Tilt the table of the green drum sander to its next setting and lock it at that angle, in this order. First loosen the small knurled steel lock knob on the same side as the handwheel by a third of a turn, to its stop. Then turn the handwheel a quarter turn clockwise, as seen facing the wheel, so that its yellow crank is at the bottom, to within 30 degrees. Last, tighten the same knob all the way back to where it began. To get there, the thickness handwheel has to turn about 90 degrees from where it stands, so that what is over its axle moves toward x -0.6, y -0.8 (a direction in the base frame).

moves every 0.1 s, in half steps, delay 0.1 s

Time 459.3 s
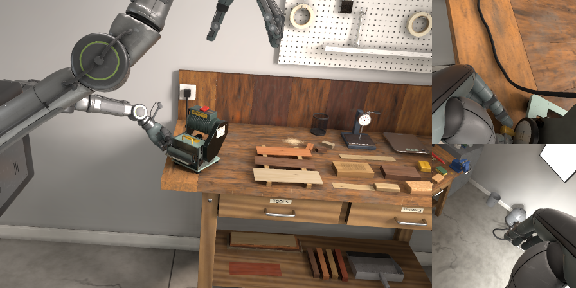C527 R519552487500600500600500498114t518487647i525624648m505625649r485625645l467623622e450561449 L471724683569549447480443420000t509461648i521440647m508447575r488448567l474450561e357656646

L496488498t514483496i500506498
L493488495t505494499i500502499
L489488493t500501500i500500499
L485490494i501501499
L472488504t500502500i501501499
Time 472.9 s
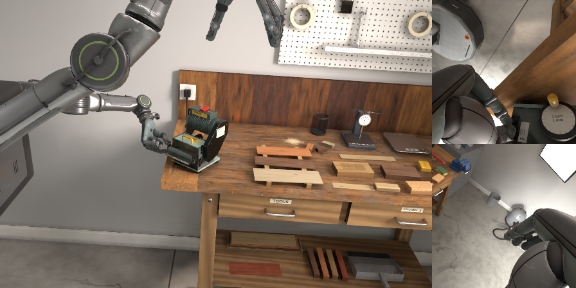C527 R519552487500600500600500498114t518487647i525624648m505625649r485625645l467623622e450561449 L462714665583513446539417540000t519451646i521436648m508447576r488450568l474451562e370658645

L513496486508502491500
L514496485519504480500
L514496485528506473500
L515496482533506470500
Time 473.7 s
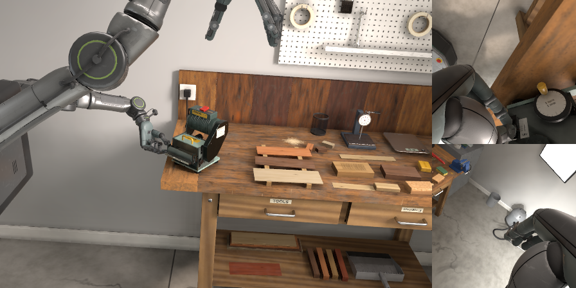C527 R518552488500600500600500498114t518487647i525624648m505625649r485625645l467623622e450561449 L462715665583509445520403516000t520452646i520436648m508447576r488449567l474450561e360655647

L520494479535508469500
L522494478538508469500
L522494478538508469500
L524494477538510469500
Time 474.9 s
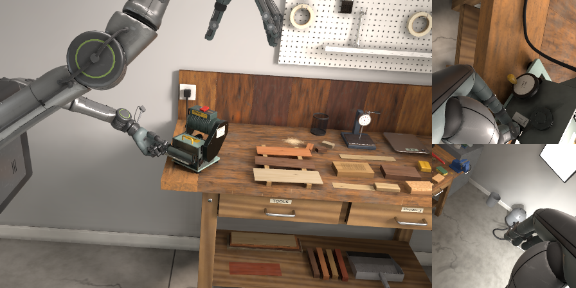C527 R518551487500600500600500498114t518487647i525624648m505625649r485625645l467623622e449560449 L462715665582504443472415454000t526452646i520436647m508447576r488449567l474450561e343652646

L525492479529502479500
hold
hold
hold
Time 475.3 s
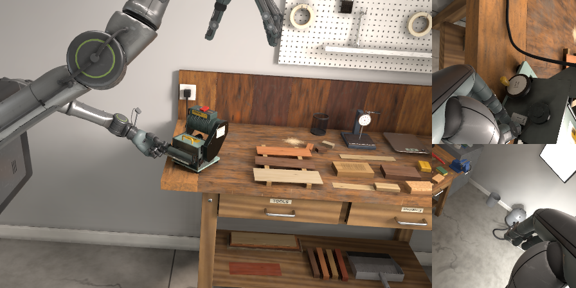C527 R518551488500600500600500498114t518487647i525624648m505625649r485625645l467623622e449560449 L462715665582504443464426443000t528453646i520437647m508446575r488449567l474450561e340655645

hold
L514490488500500500500t497470486
L504490495499498503500t496476490i504523488m500501502r500500501l501501501
L502490499t493495498i501505497m500504505r500503504l500501502
R499500494 L500492500498500504500t490511502i498489501m500502511r500504508l501504507
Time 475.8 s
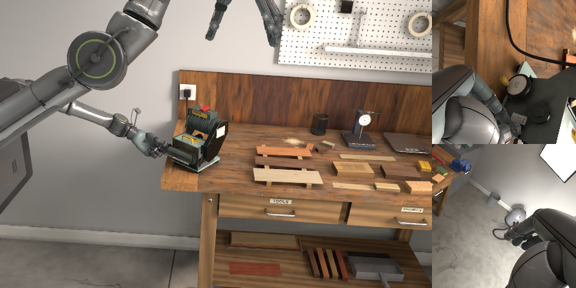C527 R519552487500600500600500498114t518487647i525624648m505625649r485625645l467623622e449560449 L462715665582504443465426443000t528453646i520436647m508446575r488449567l474450561e340654645

L495494503t491515502i497486502m500501506r500502509l501502508
L485496506496500505500t491517502i497484502m500500504
L472496516496500505500t493514501i498492501m500500503r500499504l500499503
L459496525492500507500t499503500i500498500r500500502l500500502
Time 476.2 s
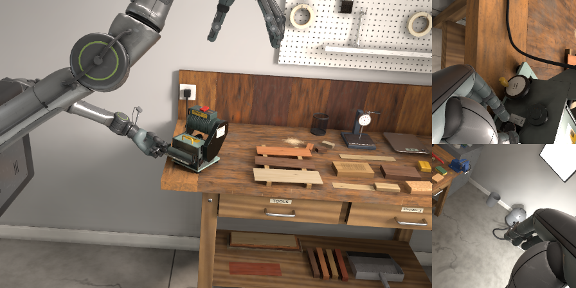C527 R520552487500600500600500498114t518487647i525624648m505625649r485625645l467623622e449561449 L462714666582505443466424444011t518465648i518423649m508449584r488452577l475453569e341653646

L452498529492500507500t501498500i500501500
L457500529492498507500i500502500m499499502
L471500518494498506500
Li500501500
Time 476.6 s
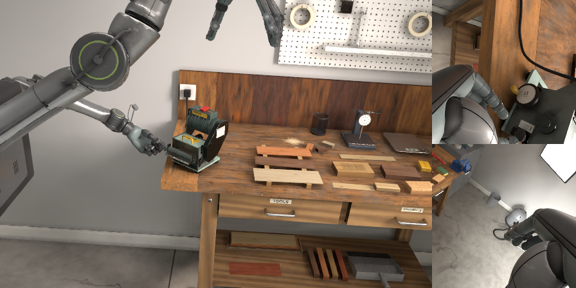C527 R519552488500600500600500498114t518487647i525624648m505625649r485625645l467623622e449561450 L455715671582506443470420448015t517468648i518421649m508449587r488452579l475453571e339649646

L499496498498502501500m500500501
hold
L500496496
hold
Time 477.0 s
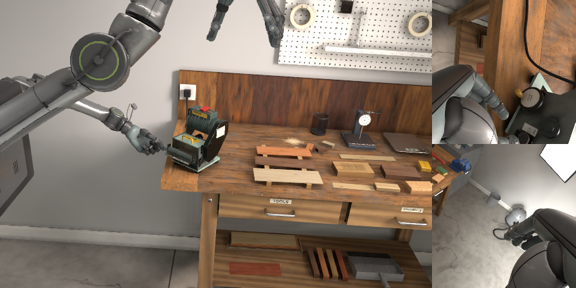C527 R519552487500600500600500498114t518487647i525624648m505625649r485625645l467623622e450561449 L454715672582506443471419449014t517467648i518422649m507448588r488452579l475453571e339649647

L490488510504504500500t501504500i500497500
L479470532510512501500t501507500i500493500
L471450551515520503500t501510500i500490500
L467434555518524504500t500507500
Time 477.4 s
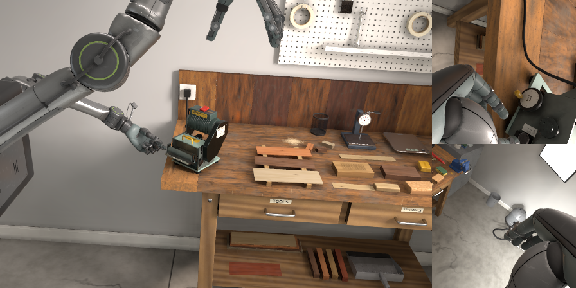C527 R519552487500600500600500498114t518487647i525624648m505625649r485625645l467623622e450561449 L453714674581507442470420448019t518470648i518419649m507448588r488452579l475453571e339647647

L470426552518526504500
L474418544520526503500
L480412539522528502500
L485404531522530502500
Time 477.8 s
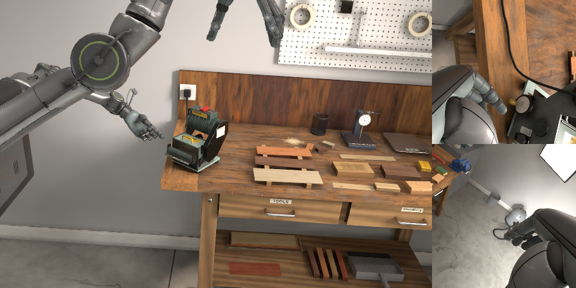C527 R519552487500600500600500498114t518487647i525624648m505625649r485625645l467623622e450561449 L447703683571516432464425445029t518477648i518411649m507448588r488452579l475453571e343637650

L491416521519526501500
L494444510
hold
hold
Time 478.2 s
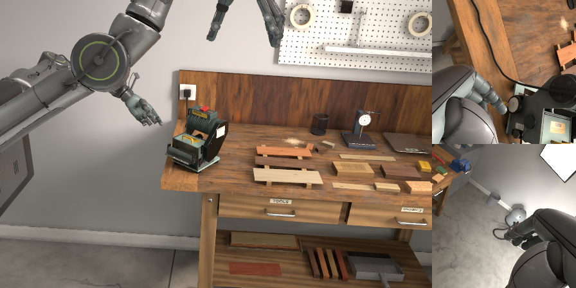C527 R519552487500600500600500498114t518487647i525624648m505625649r485625645l467623622e450561449 L446690687560525424457431442029t518477648i518411649m507448588r488452579l475453571e348627652

L496494498
hold
hold
hold
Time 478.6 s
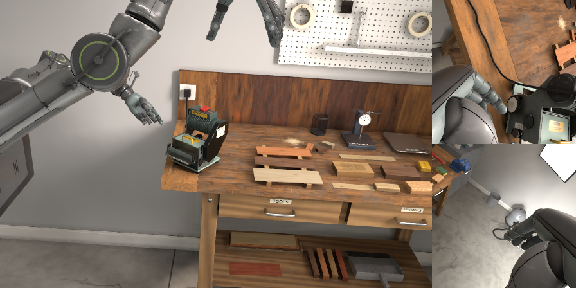C527 R519552487500600500600500498114t518487647i525624648m505625649r485625645l467623622e450561449 L445690688560525424456431443029t518477648i518411649m507448588r488452579l475453571e348627652

hold
hold
hold
hold
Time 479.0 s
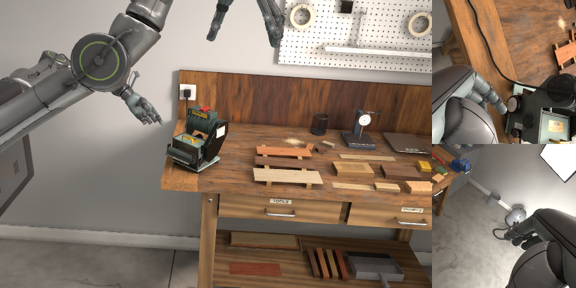C527 R519552487500600500600500498114t518487647i525624648m505625649r485625645l467623622e450561449 L445690688560525424456431443029t518477648i518411649m507448588r488452579l475453571e348627652

hold
hold
hold
hold
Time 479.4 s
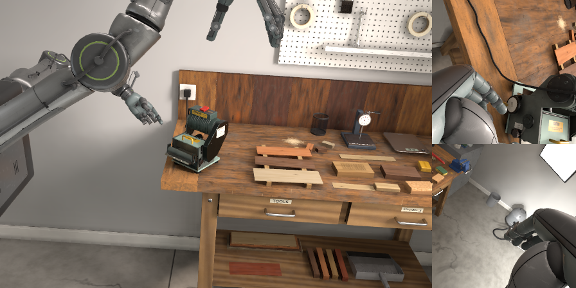C527 R519552487500600500600500498114t518487647i525624648m505625649r485625645l467623622e450561449 L445690688560525424456431443029t518477648i518411649m507448588r488452579l475453571e348627652

done
